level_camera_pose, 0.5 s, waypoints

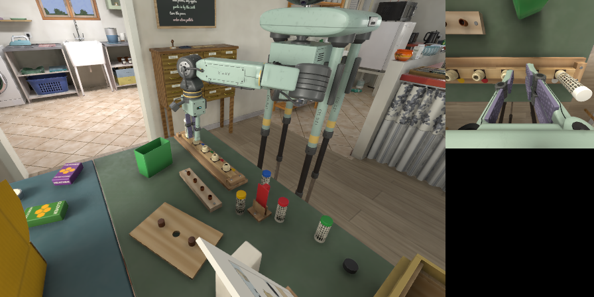R -101 380 705, 0 100 0, -57 0 82, 23. Camera 472, 1 53 85, 100 -1 0
R475595426500600500443500582023

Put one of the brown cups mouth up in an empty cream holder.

R479601382500600500442500582023
